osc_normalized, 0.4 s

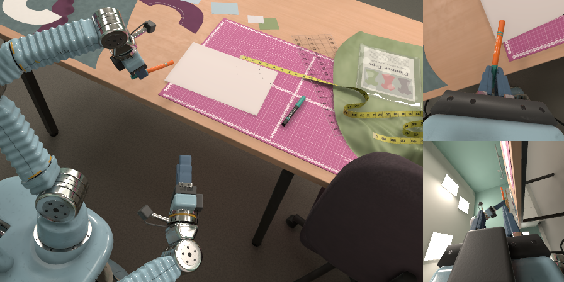R 346 366 834, -48 87 11, -18 3 -98, 40. L 82 574 844, 2 39 -92, 86 -48 -18, 12. Camera 585 -57 1608, -22 54 -81, 88 46 7

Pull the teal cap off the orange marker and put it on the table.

[-0.285, 0.325, -0.010, 0.000, 0.000, 0.000, 0.14, 0.161, -0.257, 0.044, 0.019, 0.137, -0.397, 1.00]
